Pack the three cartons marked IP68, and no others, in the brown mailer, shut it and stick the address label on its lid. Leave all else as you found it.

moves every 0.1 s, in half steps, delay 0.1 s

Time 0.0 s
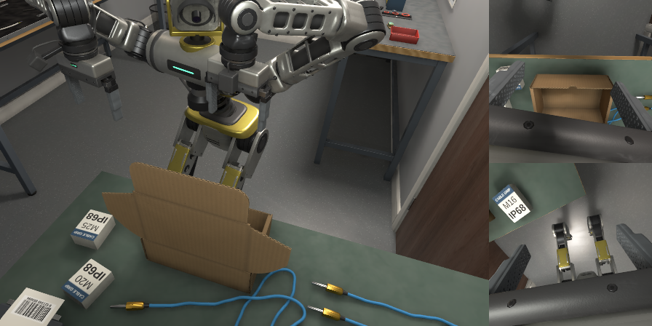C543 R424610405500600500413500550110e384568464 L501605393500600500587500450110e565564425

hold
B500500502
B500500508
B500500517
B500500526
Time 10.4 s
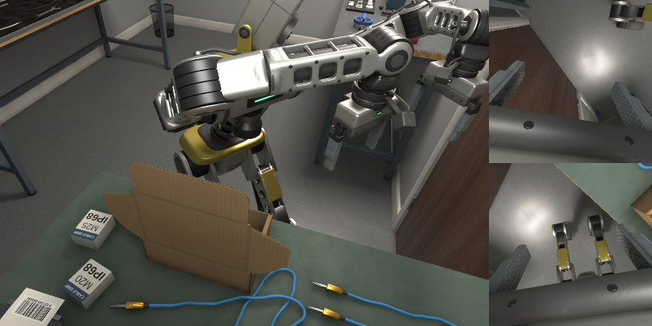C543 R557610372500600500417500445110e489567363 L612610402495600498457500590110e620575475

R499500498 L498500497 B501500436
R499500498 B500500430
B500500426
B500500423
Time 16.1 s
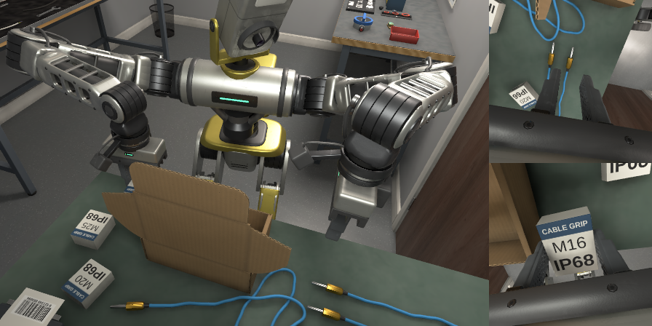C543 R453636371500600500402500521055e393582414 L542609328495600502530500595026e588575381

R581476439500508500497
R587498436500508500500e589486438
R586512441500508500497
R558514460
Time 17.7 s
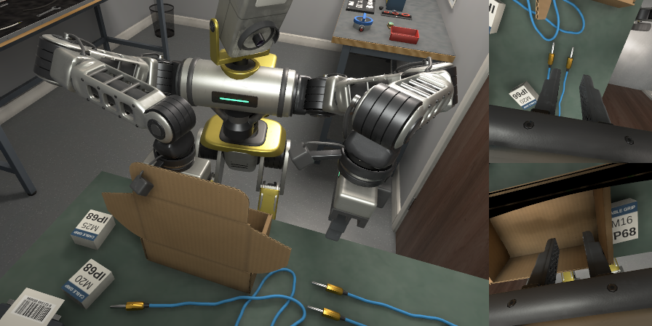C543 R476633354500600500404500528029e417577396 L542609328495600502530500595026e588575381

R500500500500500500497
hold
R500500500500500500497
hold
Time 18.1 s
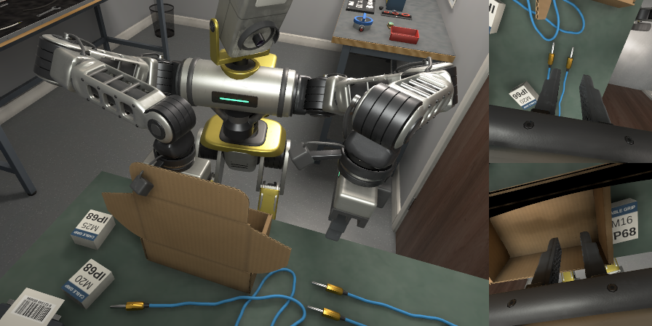C543 R476633354500600500404500528023e417577396 L542609328495600502530500595026e588575381

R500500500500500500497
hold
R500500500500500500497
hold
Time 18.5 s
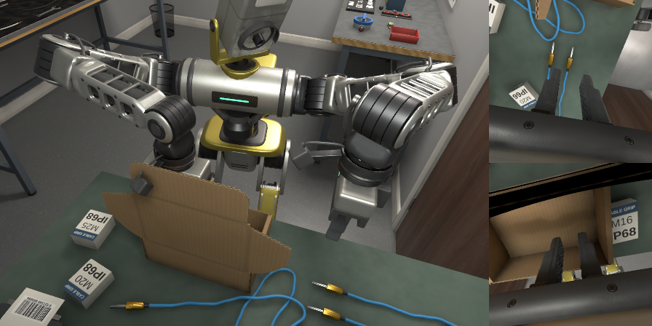C543 R476633354500600500404500528017e417577396 L542609328495600502530500595026e588575381

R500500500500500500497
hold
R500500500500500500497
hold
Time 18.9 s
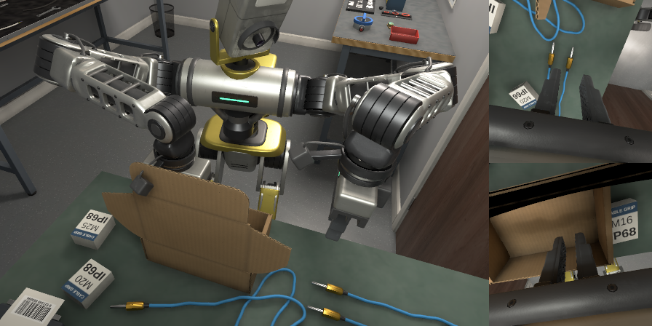C543 R476633354500600500404500528011e417577396 L542609328495600502530500595026e588575381

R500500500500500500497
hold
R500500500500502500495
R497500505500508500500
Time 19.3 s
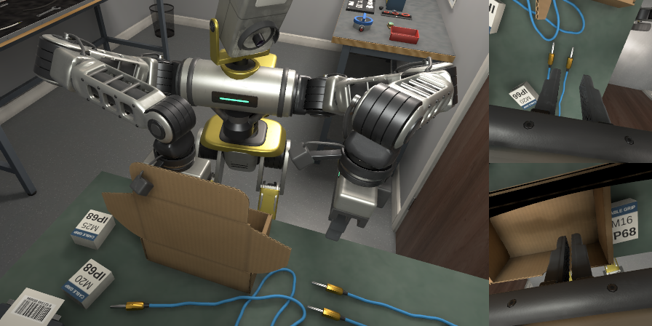C543 R476633354500600500404500529000e417577396 L542609328495600502530500595026e588575381

R490502510500516500500
R485502517500524500500
R480500520500532500509
R478500520500536500500
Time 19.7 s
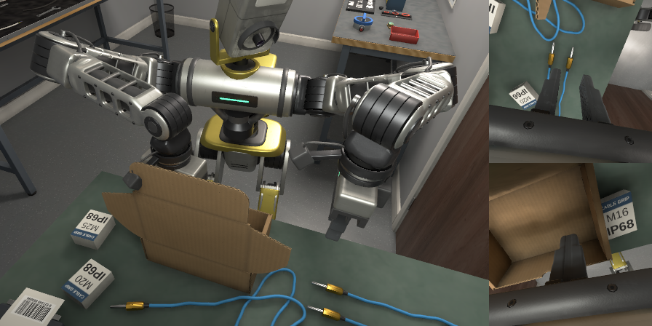C543 R473633357500600499411500545008e414576399 L542609328495600502530500595026e588575381

R475500517501536502510
R474498515501536502500
R473498514500536500512e480488523
R470498511500534500500
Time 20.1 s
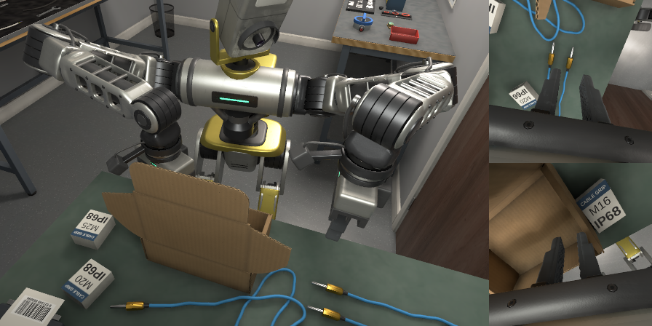C543 R468633361500600500424500565029e411574402 L542609328495600502530500595026e588575381

R471498508500534500513
R471498508500536500500
R469498506500536500512
R469502506500536500500
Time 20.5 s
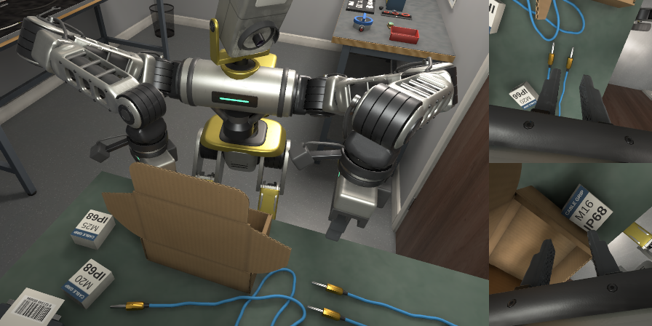C543 R462633363500600500444500583054e406573407 L542609328495600502530500595026e588575381

R471504505500536500512
R472508504500534500500e488496517
R477514506500534500512
R485520507500536500500
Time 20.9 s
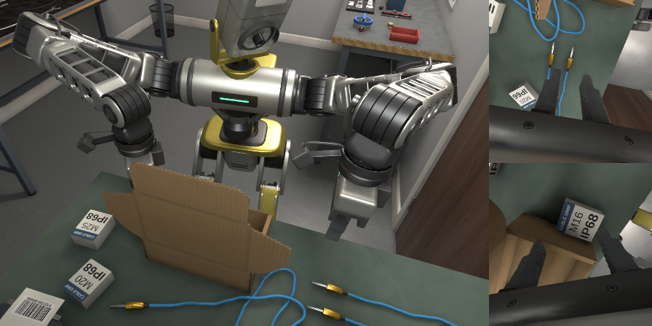C543 R456634364500600500469500595078e402573411 L542609328495600502530500595026e588575381

R493526508500536500506
R499528508500536500500
R505526509500536500500
R509526511500534500500
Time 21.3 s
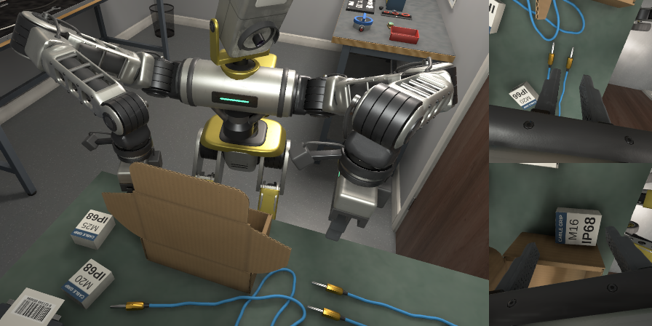C543 R454640366500600500496500600085e401573412 L542609328495600502530500595026e588575381

R512526509500534500500e510492497
R511522507500528500500e512490496
R508516507500522500500
R504510505502512499500
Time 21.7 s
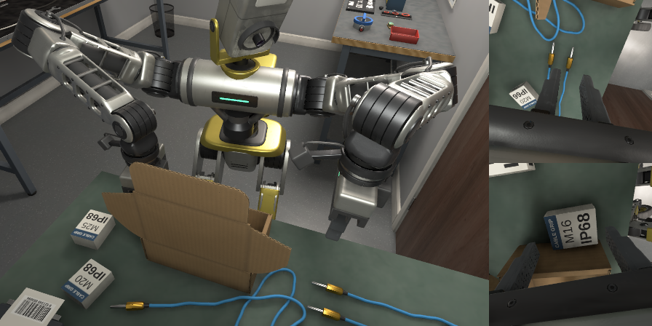C543 R457645368500600500521500598085e403571411 L542609328495600502530500595026e588575381

R501504502500504500500
hold
R500498500500500500500
R500500500
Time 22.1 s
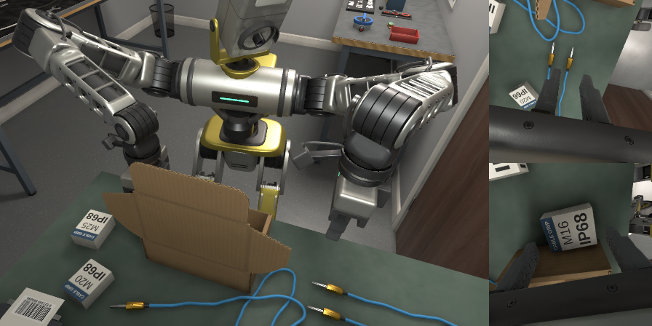C543 R457646368500600500523500597085e403571411 L542609328495600502530500595026e588575381

R500512500
R500526500500500500497
R500536500
R498540501500498500497
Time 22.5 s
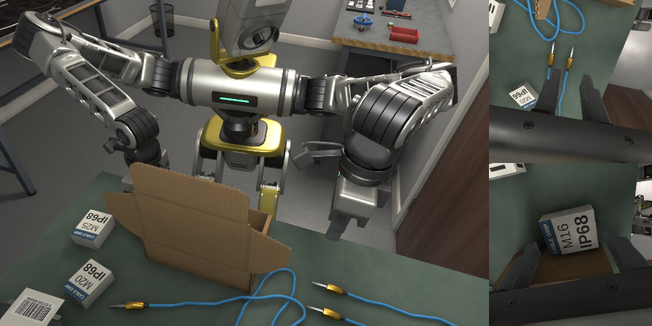C543 R457649368500600500523500597082e403572410 L542609328495600502530500595026e588575381

R498538501
R500534500500500500497
R500520500500500500500
R500508500500500500497
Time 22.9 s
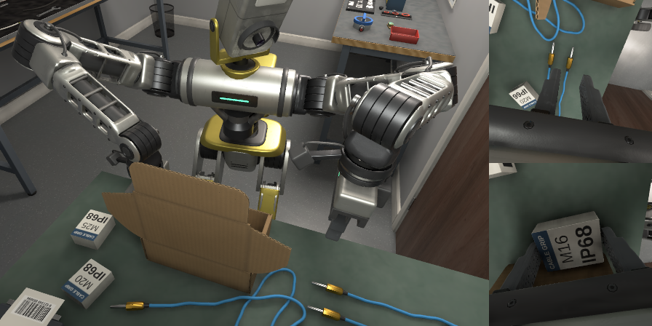C543 R457657368500600500522500597076e403575408 L542609328495600502530500595026e588575381

hold
R500500500500500500497
hold
R500496500500500500497
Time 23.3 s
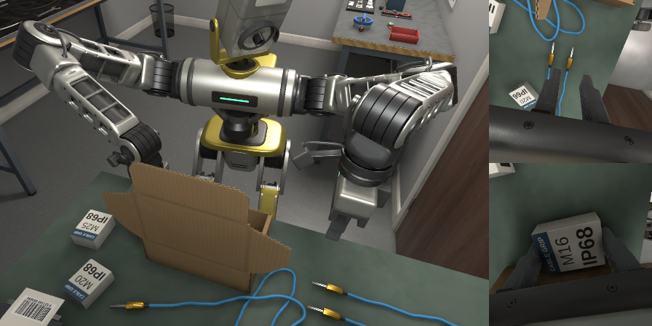C543 R457658368500600500522500597071e403576407 L542609328495600502530500595026e588575381

R500478500
R498456501e499480518
R493430511500504500500e493472533
R489412519500508500500e489470544
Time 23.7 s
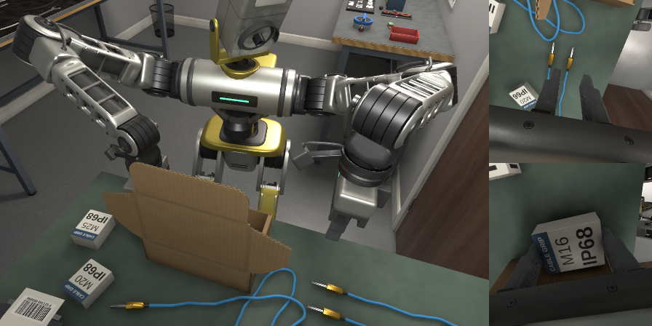C543 R456651368500600500523500597071e403574409 L542609328495600502530500595026e588575381

R507410522500510500500e500468536
R533420520500510500500e521466517
R561452493e548470483
R577486462e571484452
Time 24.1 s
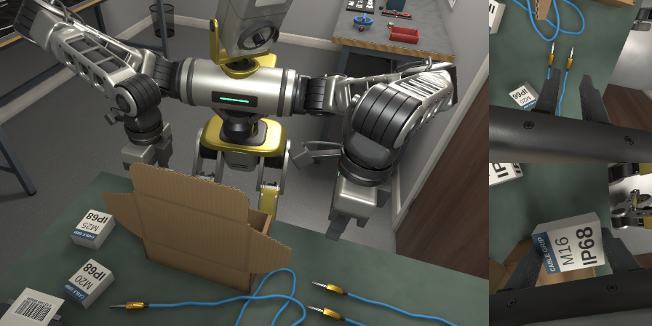C543 R460633372500600500529500596071e403567416 L542609328495600502530500595026e588575381

R579506438e580498437
R568510428
R552510436
R537510450
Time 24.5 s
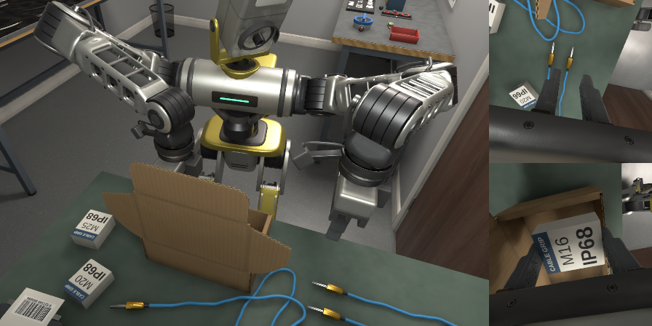C543 R476633359500600500529500596071e419566404 L542609328495600502530500595026e588575381

R519506470
hold
hold
hold
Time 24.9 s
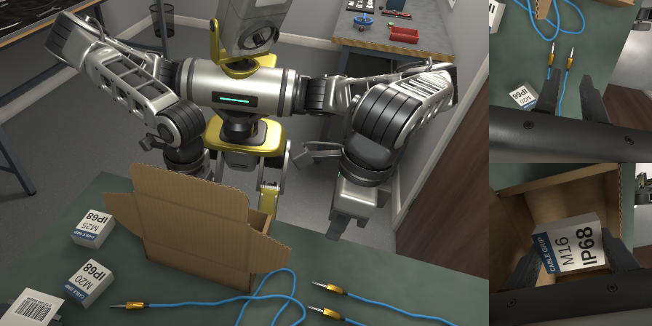C543 R480634354500600500529500596071e425568399 L542609328495600502530500595026e588575381

R500516500500502500500
R500538500
R500560500
R498570501
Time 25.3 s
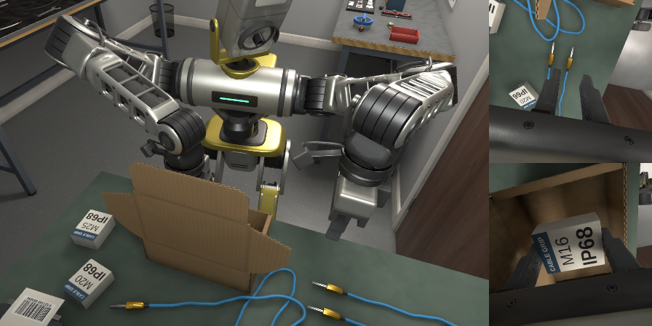C543 R480640354500600500530500595071e425569398 L542609328495600502530500595026e588575381

R498566501e503518485
R500556500e506516488
R500544500e504514489
R500532500500500500511
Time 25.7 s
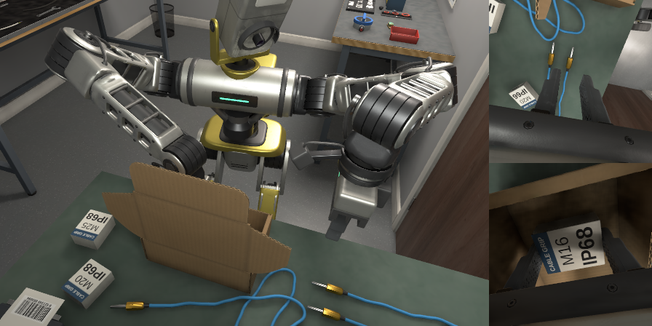C543 R480654354500600500530500595071e425574395 L542610328495600502530500595026e588575381

R500516500
hold
hold
R500496500
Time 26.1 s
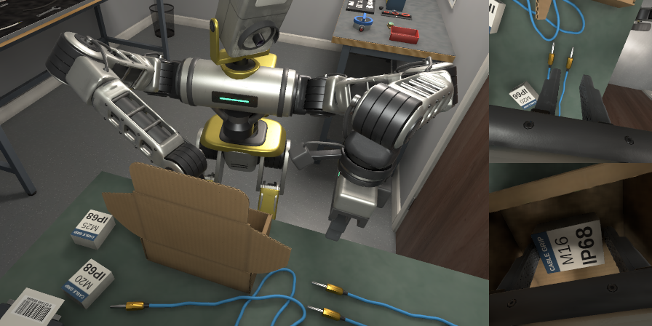C543 R480657354500600500530500595082e426575394 L542609328495600502530500595026e588575381

R500478500
R500454500
R500430500
R496414501
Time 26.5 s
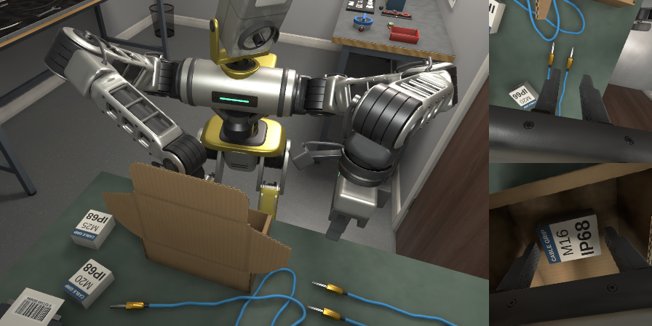C543 R480650354500600500530500595082e425573395 L542609328495600502530500595026e588575381

R474420515500502500500
R449438532500504500500e454470549
R428462541500504500500e436478555
R415480541500506500500e426492558
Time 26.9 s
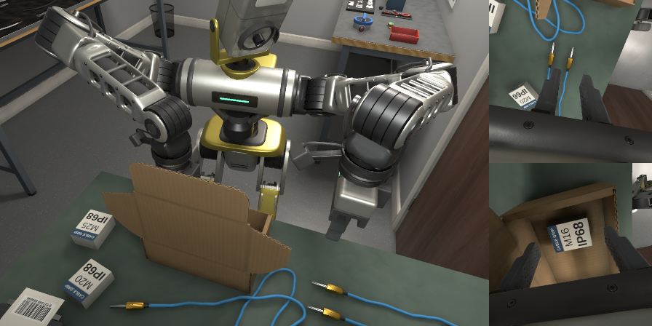C543 R472634358500600500532500595082e419567403 L542609328495600502530500595026e588575381

R406490533500506500500e425504556
R402494521503506500500e430514553
R401500504503506500500e439522543
R402506485501508502503e449526530
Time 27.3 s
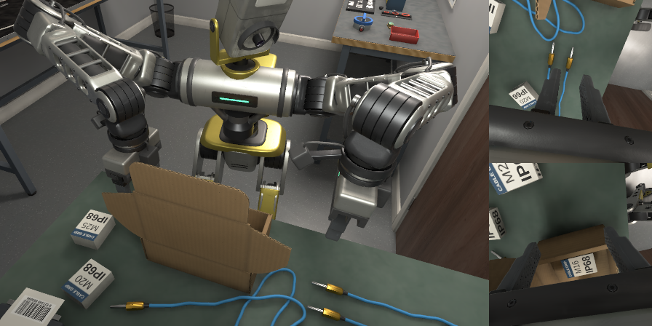C543 R452632365500600500536500593082e403568415 L542609328495600502530500595026e588575381

R409510465e459536509
R416516449500506500500e473542491
R430520433500508500500e493534475
R444524422500508503500
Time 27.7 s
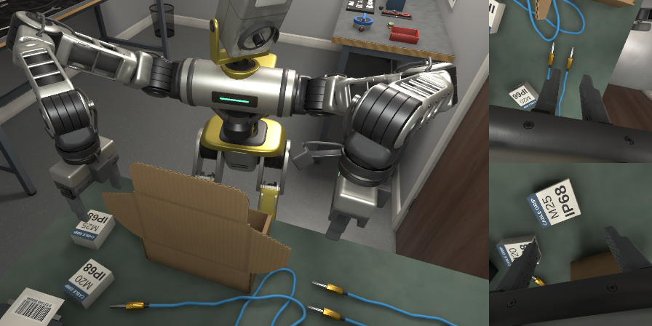C543 R430635354501600501542499591085e394577417 L542609328495600502530500595026e588575381

R464528412500506503500
R483530407498506501500
R507532408497506500500
R530530418498506501500
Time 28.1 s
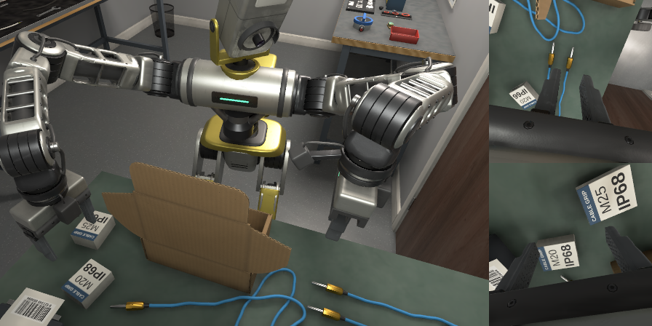C543 R425641338500600501546499589085e399581407 L542609328495600502530500595026e588575382

R543524438498504501500
R543516461497502500500
R529508482499502498500
hold
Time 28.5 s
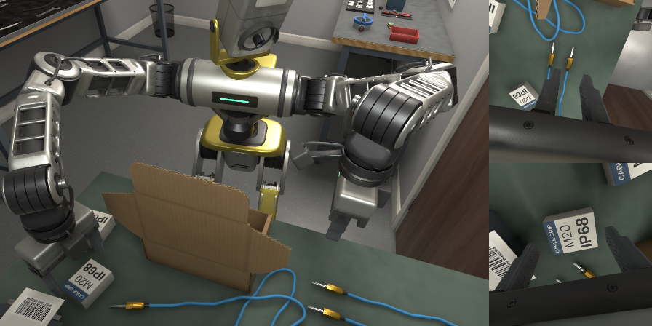C543 R432646326500600500548500588085e410586395 L542609328495600502530500595026e588575381

hold
hold
R500512500
R500528500498500501497
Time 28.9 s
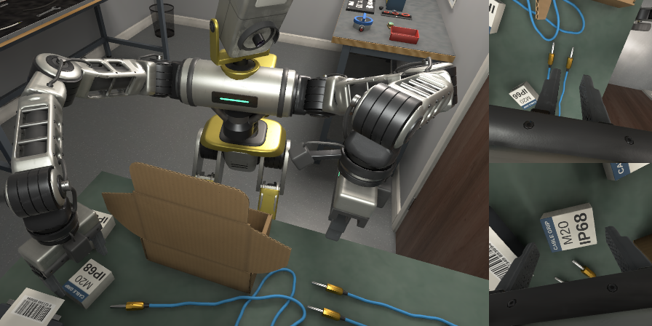C543 R433646326500600500548500588085e411586394 L542609328495600502530500595026e588575381

R500540500
R500542500e499510496
R497538500500500500497
R500530500
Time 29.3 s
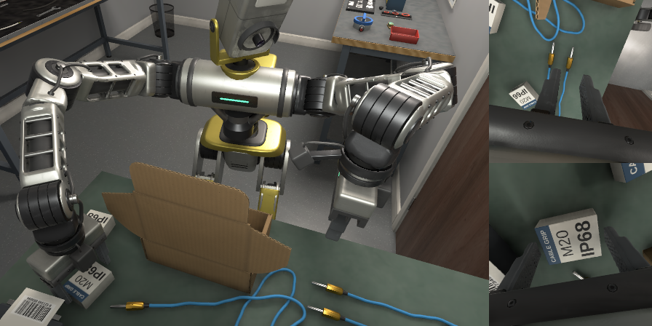C543 R433654326500600500548500587079e410589394 L542609328495600502530500595026e588575381

R500520500500500500497
hold
R500500500500500500497
hold
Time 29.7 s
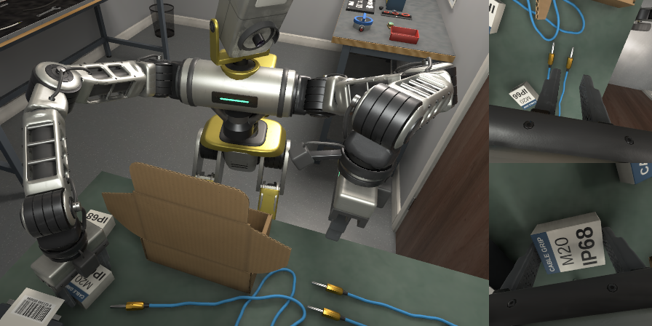C543 R433658326500600500548500587073e410590393 L542609328495600502530500595026e588575381

R500498500500500500497
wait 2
R500496500500500500497
R498476501500498500500
R498452501500496500500
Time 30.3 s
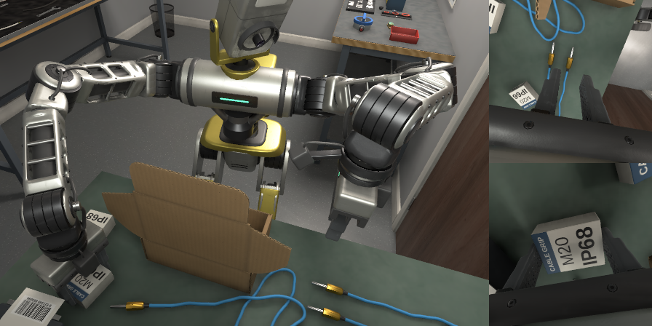C543 R433657326500600500548500587071e410590393 L542609328495600502530500595026e588575381

R495424507500486500500
R491406512500474500500
R488400517502468499500
R489400519502464499500
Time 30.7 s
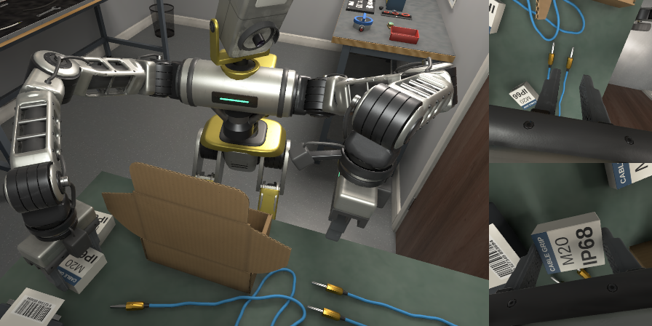C543 R432642327500600500539500592071e410584396 L542609328495600502530500595026e588575381

R490400523500462500500e503460520
R494400528500462500500e506458523
R499402531500464500500
R507406535500464500500
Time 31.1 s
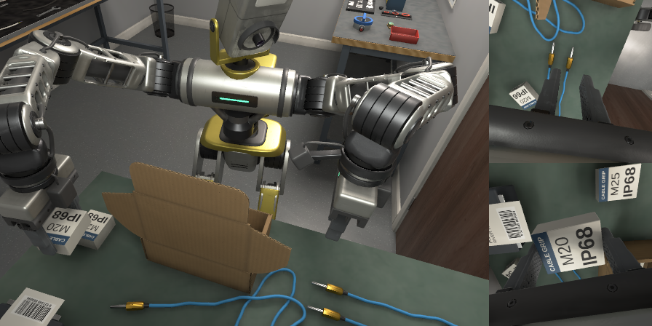C543 R430620332500600500512500599071e410576401 L542609328495600502530500595026e588575381

R517412545501462502500
R531422552501462502500
R549442559500464500500
R563462560500464500500
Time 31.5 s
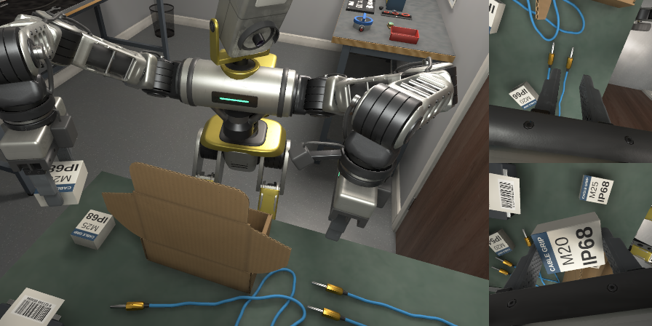C543 R435599343500600500480500598071e411568408 L542609328495600502530500595026e588575381

R574490556502462499500e502480519
R584514546502462499500
R588534535500464500500
R590546524500464500500
